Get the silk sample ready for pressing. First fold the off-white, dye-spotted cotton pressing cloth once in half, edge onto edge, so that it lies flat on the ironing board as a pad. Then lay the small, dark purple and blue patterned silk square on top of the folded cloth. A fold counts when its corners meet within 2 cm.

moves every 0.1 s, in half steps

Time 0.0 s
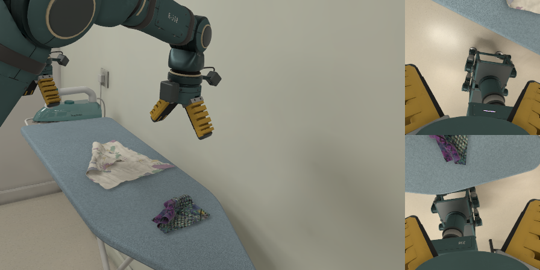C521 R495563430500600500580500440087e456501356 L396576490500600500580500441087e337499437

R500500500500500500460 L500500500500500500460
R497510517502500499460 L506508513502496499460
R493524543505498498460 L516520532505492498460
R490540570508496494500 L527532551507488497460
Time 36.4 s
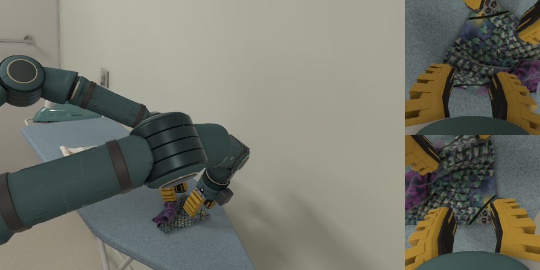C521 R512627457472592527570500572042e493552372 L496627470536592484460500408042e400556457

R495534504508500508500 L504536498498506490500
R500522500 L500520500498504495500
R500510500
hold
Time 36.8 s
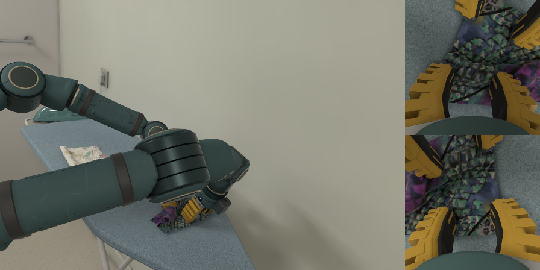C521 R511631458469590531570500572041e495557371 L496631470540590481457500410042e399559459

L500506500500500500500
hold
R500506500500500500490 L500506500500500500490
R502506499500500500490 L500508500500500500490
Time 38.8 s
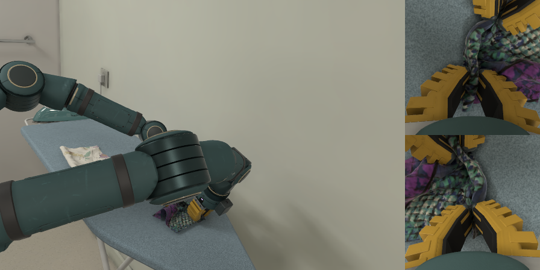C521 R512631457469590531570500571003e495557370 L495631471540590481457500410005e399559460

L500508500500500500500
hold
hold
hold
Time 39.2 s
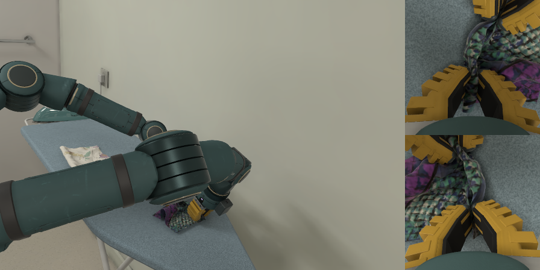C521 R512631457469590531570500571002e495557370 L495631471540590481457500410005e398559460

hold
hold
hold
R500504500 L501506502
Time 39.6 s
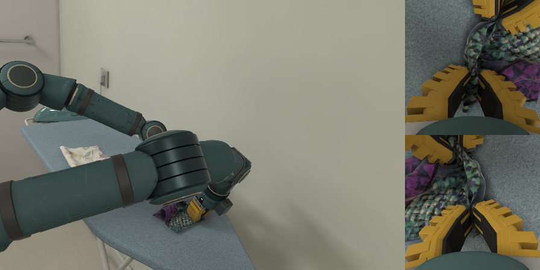C521 R512631457469590531570500571002e495557370 L495631471540590481457500410005e398559460

L501508502
R501506502
hold
hold
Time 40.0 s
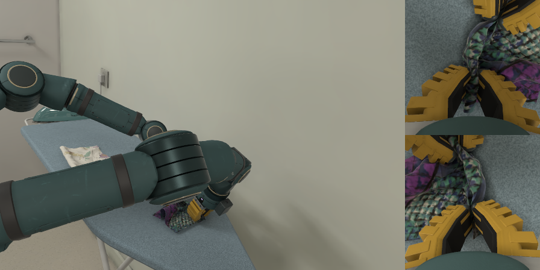C521 R512631457469590531570500571002e495557370 L495631471540590481457500410004e399559460

hold
hold
hold
L500508500501500502504
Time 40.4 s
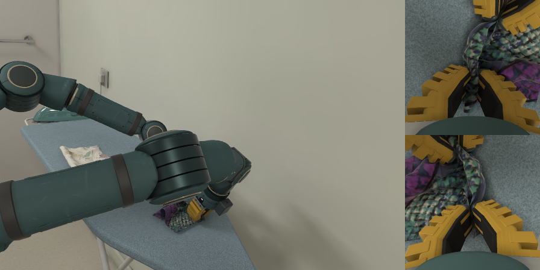C521 R512631457469590531570500571002e495557370 L495631471540590481457500410004e399559460

L500506500501500502495
L500508500
L500508500500500500500
hold
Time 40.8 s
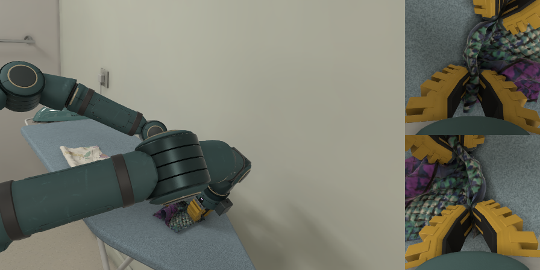C521 R512631457469590531570500571002e495557370 L495631471540590481457500410007e399559460

hold
hold
hold
L500508500
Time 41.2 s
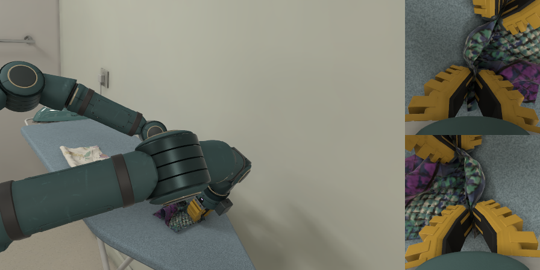C521 R512631457469590531570500571002e495557370 L495631471540590481457500410000e399559460

hold
hold
hold
hold
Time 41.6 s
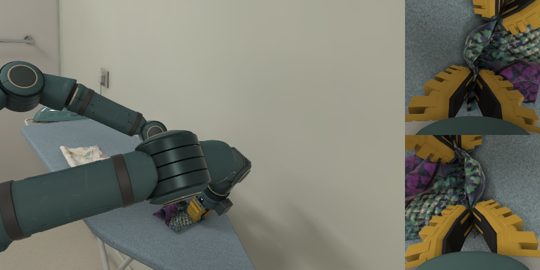C521 R512631457469590531570500571002e495557370 L495631471540590481457500410000e399559460

hold
hold
R502506499500500500506
R502504499500500500495
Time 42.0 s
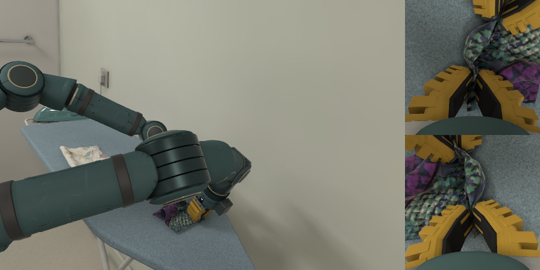C521 R512631457469590531570500571002e495557370 L495631471540590481457500410000e399559460

R502506499
hold
R500506500
hold
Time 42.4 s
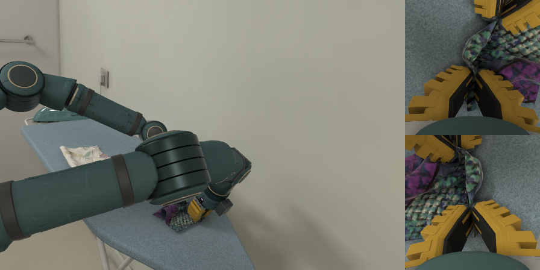C521 R512631457469590531570500571000e495557370 L495631471540590481457500410000e399559460

hold
hold
hold
hold
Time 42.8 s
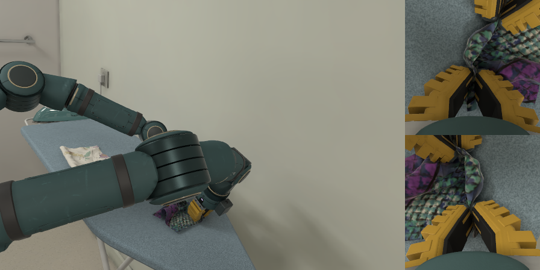C521 R512631457469590531570500571000e495557370 L495631471540590481457500410000e399559460

hold
hold
hold
hold
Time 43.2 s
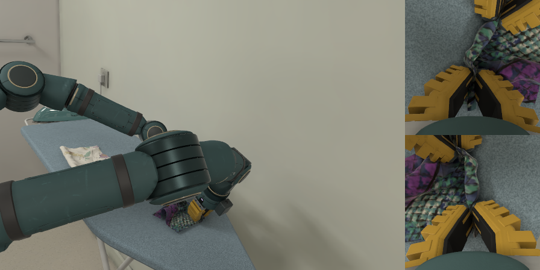C521 R512631457469590531570500571000e495557370 L495631471540590481457500410000e399559460

hold
hold
hold
hold
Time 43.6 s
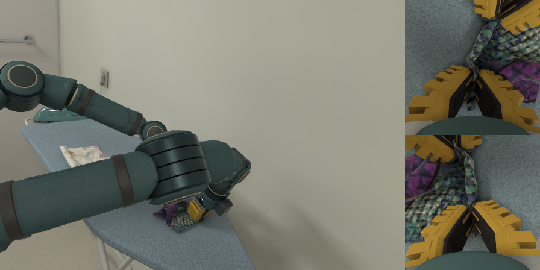C521 R512631457469590531570500571000e495557370 L495631471540590481457500410000e399559460

hold
hold
hold
hold
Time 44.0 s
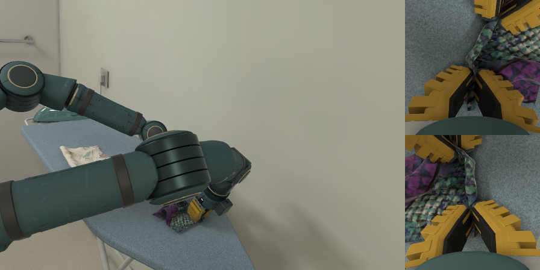C521 R512631457469590531570500571000e495557370 L495631471540590481457500410000e399559460

hold
hold
hold
hold
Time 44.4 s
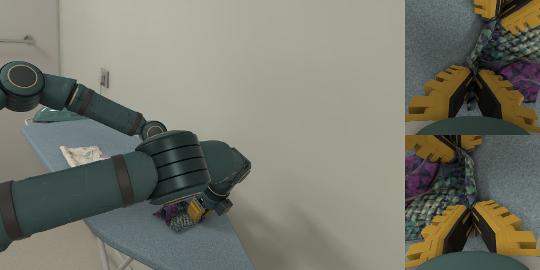C521 R512631457469590531570500571000e495557370 L495631471540590481457500410000e399559460

hold
hold
hold
hold
